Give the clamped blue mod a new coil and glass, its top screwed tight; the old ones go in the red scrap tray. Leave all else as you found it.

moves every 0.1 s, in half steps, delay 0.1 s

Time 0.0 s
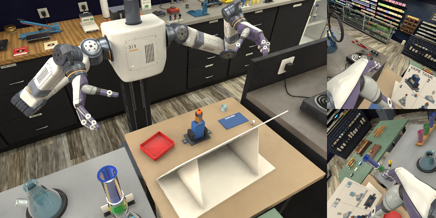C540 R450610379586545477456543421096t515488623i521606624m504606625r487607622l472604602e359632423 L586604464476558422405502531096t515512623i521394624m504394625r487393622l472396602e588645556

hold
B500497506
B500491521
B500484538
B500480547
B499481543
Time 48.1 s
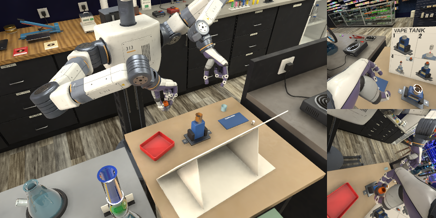C540 R494630409519597488551500586023t516528624i523566625m506566625r490543556l478542551e399608393 L547630441484591461408500538031t515485625i515421625m506457575r490460566l479461560e571559537

R396474474499526480500 L456542433494530502500e515536433
R396474474499526480500i499496499 L462540443496526501500e504526442
R397474475499526480500t500510498 L472536459497518503500
R400474476500524482500 L481534474
R411476477502520483500 L491524486
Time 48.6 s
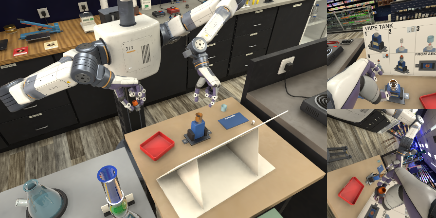C540 R467623402533592480570491571023t515528624i523566625m506566625r490543556l478542551e363610407 L535641425472589464420500560031t515485625i515421625m506457575r490460566l479461560e574568520

R424480479502518483500
R438484484501514486500
R451488488502512490500 L501500502
R471492493501506494500
hold
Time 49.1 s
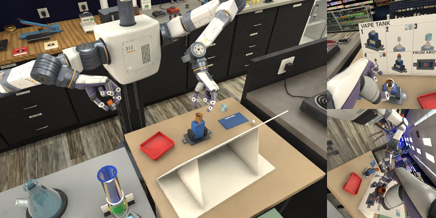C540 R448617397542587475578479560023t515528624i523566625m506566625r490543556l478542551e343610425 L533644424472589464421500561031t515485625i515421625m506457575r490460566l479461560e574570517

R499500498
hold
Lt500497500i500502500
L496510495t500495499i500504500m500500499
L493526488t500499500i500501500
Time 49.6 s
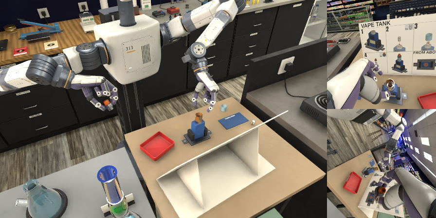C540 R447617397543587474578479559023t515528624i523566625m506566625r490543556l478542551e342609426 L534645424472589464421500561030t515484625i515421625m506457575r490460566l479461560e574570517

Rt501510497 L490536485t500494499i500506499
L489536483499500498500t500501500i499500500e508534468
L491528486t500495500i500505500e514542476
L492522491t500502501i500499501m500500501e512538483
L496514495t500502500e508524491
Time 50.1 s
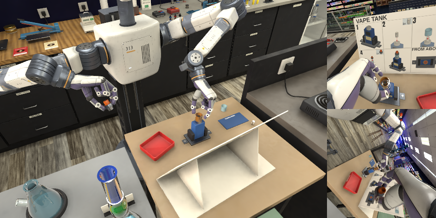C540 R447617397543587474578479559023t516528624i523566625m506566625r490543556l478542551e342609426 L531652420472589463421500561024t515480624i515425625m506457574r490460566l479461560e575576510

hold
hold
hold
Lt500498500i500503500
Lt500489500i500506500
hold
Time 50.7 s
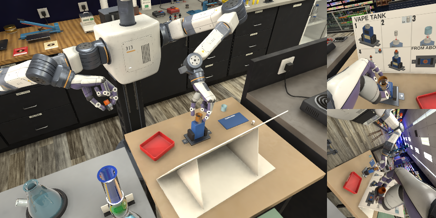C540 R447617397543587474578479559023t516528624i523566625m506566625r490543556l478542551e342609426 L531654419472589463421501561026t515482624i515425626m506457574r490460566l479461560e576579509

Lt500496500i500506500
Lt500501500
Lt500498499i500505499m500500499l500500499
Lt501492498i501508497m500500497r500500498l500500498
Lt501487498i501512497r500500497l500500497
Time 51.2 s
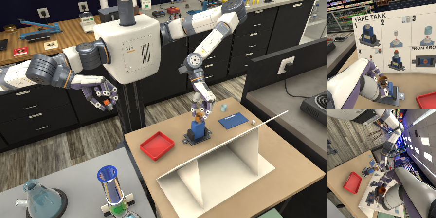C540 R447617397543587474578479559023t516528624i523566625m506566625r490543556l478542551e342609426 L531654419472589463421501561015t515475624i516432626m506457574r490460566l479461559e576579509

Lt501488498m500500497
L500488500i501510498m500500497r500500497l501500497
L500472500m500500497r500500497
L500456500t500490497m500500497l501499498
L498448501m500500497r500500497l500500498
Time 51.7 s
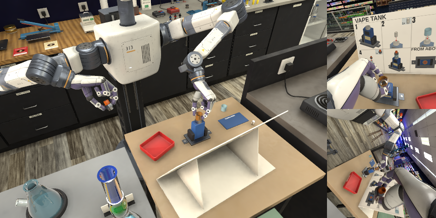C540 R447617397543587474578479559023t516528624i523566625m506566625r490543556l478542551e342609426 L531651419472589463421501561013t515473624i516434625m506457569r490460561l479461555e576578509

L500450500
L500464500m500500497r500499497l500500498
L500480500
L500492500m500500497l500499498
hold
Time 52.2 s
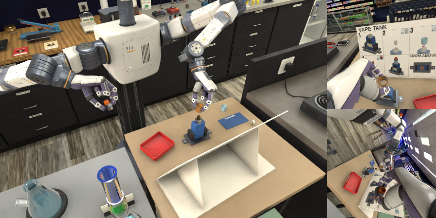C540 R447617397543587474578479559023t516528624i523566625m506566625r490543556l478542551e342609426 L531641420472589463420501561013t515473624i516434625m506457565r491460558l479460553e574572513

Lt501490498m500499498r499499499l500499499
hold
B500495499
Lm500499500r500498499l500499499 B498484497
B495470494
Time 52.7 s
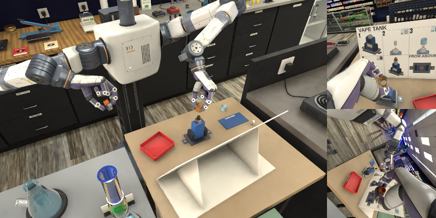C540 R446617397543587474578479559023t516528624i523566625m506566625r490543556l478542551e341609426 L530641419472589463421500561013t515473624i516434625m506456563r490459557l478459551e574572513

B494456491
B494446489
B493441488
B492439488
B493442489
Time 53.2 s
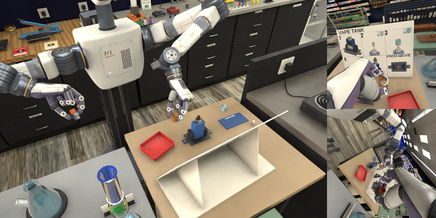C540 R417617385542587473580479556023t516528624i523566625m506566625r490543556l478542551e317609419 L502641404471589464423500564014t515473624i516434625m506455563r490457556l478458550e552572498

B495449490
B497459491
B498471494
B499486497
hold
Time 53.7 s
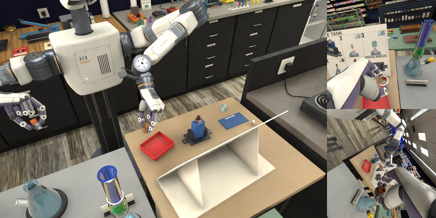C540 R392617375541586472582478554023t516528624i523566625m506566625r490543556l478542551e291609413 L477641392470589465425501566014t515473624i516434625m506455563r490457556l478458550e529572483

hold
hold
hold
hold
hold
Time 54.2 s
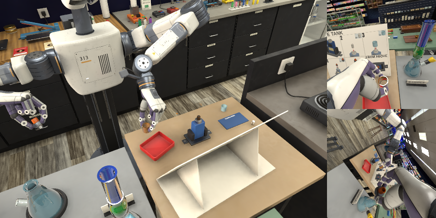C540 R393617376541587472582479554023t516528624i523566625m506566625r490543556l478542551e291609412 L479641392470589465425500566014t515473624i516434625m506455563r490457556l478458550e528572483

hold
hold
hold
R499500498
R499502498 L499502498
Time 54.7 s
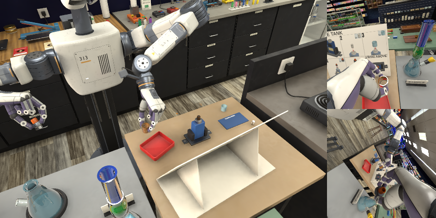C540 R393617376541587471582479554023t516528624i523566625m506566625r490543556l478542551e290609412 L478641392470589465425500566014t515473624i516434625m506455563r490457556l478458550e528572483

R500510500e500510500 L500510500e500510500
R501526502e500526500 L501526502e500526500
R501542502e498540501 L501542502e500540500
R500552500e498544504 L500552500e500548497
R499552498e498544504 L499552498e500548497
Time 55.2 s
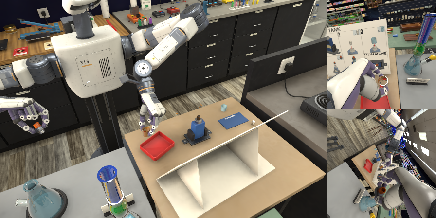C540 R393624376541587471582479554023t516528624i523566625m506566625r490543556l478542551e290614413 L479647392470589465425501566014t515473624i516434625m506455563r490457556l478458550e528576483

R500548500e498544501 L500548500e500546497
R500544500e500542500 L500544500e500542500
R500540500e500542500 L500540500e500542500
R500538500e500542500 L500540500e500540500
R500538500e500542500 L500540500e501540502
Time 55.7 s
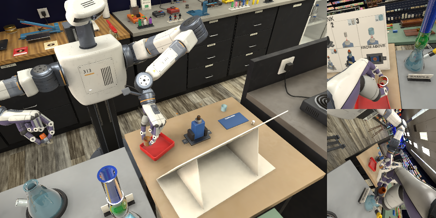C540 R393636376541587471582479554023t516528624i523566625m506566625r490543556l478542551e290625413 L478660392470589465425501566014t515473624i516434625m506455563r490457556l478458550e528588482

R500536500e502542499 L500536500e500538503
R500524500e503538495 L500522500e499532506
hold
hold
hold
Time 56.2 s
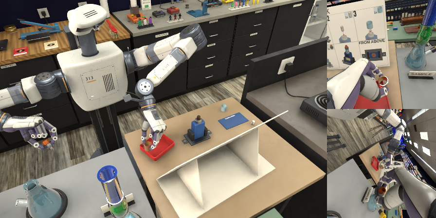C540 R393642376541587471582479554023t516528624i523566625m506566625r490543556l478542551e290634412 L478666392470589465425501566014t515473624i516434625m506455563r490457556l478458550e528597483

Lt502489497
hold
L504506505500502500500
L511512517500506500500
L520518530500508500500
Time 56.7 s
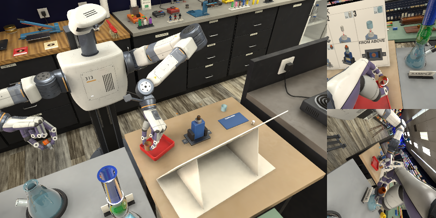C540 R393642376541587472582479554023t516528624i523566625m506566625r490543556l478542551e290634412 L479666393470589465426501567013t516473624i516434625m506455563r490457556l478458550e529597483

L525522537500510500500
L524526539501512502500
L525528537501512502500
Rt501509498i499495498 L520530530500510500500
L512536518e510514515
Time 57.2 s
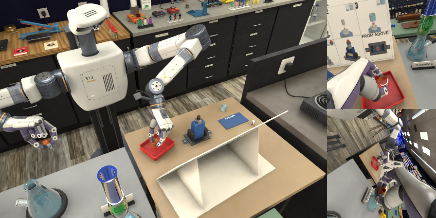C540 R393642376541587472582479554023t516528624i523566625m506566625r490543556l478542551e290634412 L485673402466589469432500574013t516473624i516434625m506455563r490457556l478458550e535602494

L506536508500502500500e499502496
L501530502e497500490
L498520501
L500512500
L500504500
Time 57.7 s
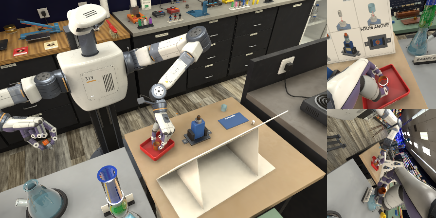C540 R393642376541587472582479554023t516527624i523565624m506566625r490543556l478542551e290634412 L486680404465589469434500575013t516473624i516434625m506455563r490457556l478458550e536604495

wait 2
Lt500494499i501506499
Lt500499500i500501500
Lt500502500i500498500
Lt500504500i500496500
Lt500505500i500495500
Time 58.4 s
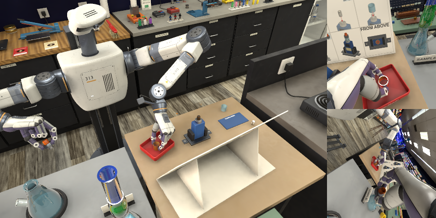C540 R393642376541587471582479554023t516527624i523565624m506566625r490543556l478542551e290634412 L486680404466589469434500575015t516474624i516433626m506455563r490457556l478458550e536605495

hold
Lm500501505r500502504l500502504
Li500499500m500500506r500501504l500501503
L500494500m500500506r500502507l501502506
L500482500m500500506l500501502
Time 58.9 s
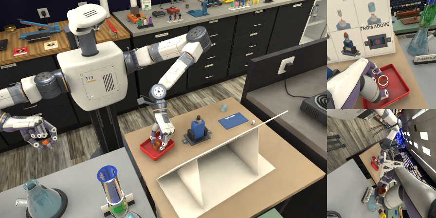C540 R393642376541587471582479554023t516527624i523565624m506566625r490543556l478542551e290634412 L486680404466589469434500575022t516479624i516428626m506456567r490459559l478460553e536605495

L500468500t499501500i499499500m500501505r500500504l501502503
L500456500m500501504r500500502l501501503
L501450502500496500500r500500502
Rt499510498i499496499 L505442503502488499500m500500501
L513440507506478498500m500500501r500500502l500500501
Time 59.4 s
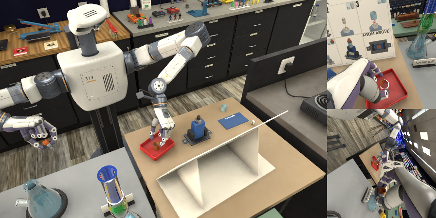C540 R393642376541587472582479554023t516527624i523565624m506566625r490543556l478542551e290634412 L486672404466589469433500574023t515480624i515426626m506457573r490459564l479462558e535599498

L528448516507472496500
L539458522506468498500
L547468526503466497500
L551470528503464497500e496488524
L551472528505464496500
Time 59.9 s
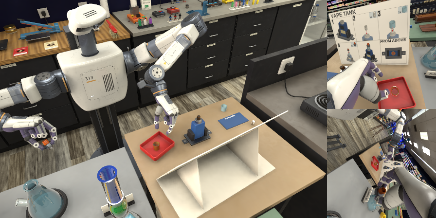C540 R393642376541587472582479554023t515527624i523565624m506566625r490543556l478542551e290634412 L494659408476591465417499555023t515480624i515426626m506457574r490459566l479462559e531591504

L551474528503464497500
L551474528500466497500
L553474527500464497500
L554476528500464500500
L553476527499464498500
